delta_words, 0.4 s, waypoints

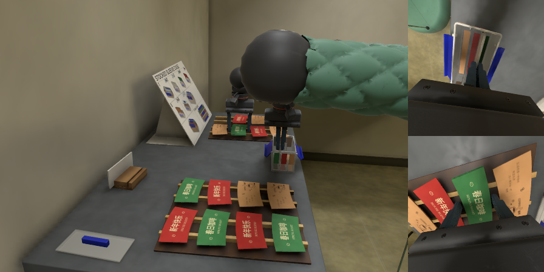R 145 435 1264, 0 100 0, -99 0 16, 69. L 250 400 982, 0 100 0, -98 1 20, 3. Base. Camera 1221, 0 35 94, 100 0 0

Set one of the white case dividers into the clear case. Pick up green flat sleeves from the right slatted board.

R down 1 away 1 tipaway 0 close 19 L away 1 tipaway 0 close 3 B500500500
